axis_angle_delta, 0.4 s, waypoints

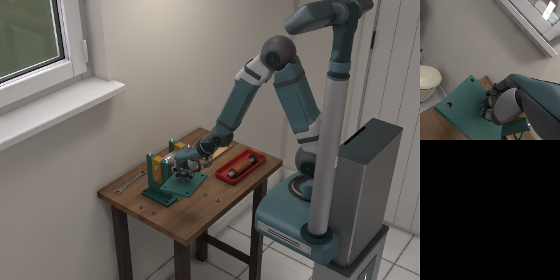R 488 107 185, 11 -2 -99, 96 27 10, 12, tips 15 33 124, 24 61 126, 6 59 126. Base. Camera -555 1240 1266, 54 -66 -52, -77 -64 0

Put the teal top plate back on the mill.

position: 2.6 -1.6 6.6; rotation: -0.01 0.02 -1.00 2.8; gripper: 0.0; thumb: 0.0 1.0 -0.3; index: -0.2 -0.6 -0.2; middle: 0.0 -0.4 -0.2
base: 0.0 0.0 0.0
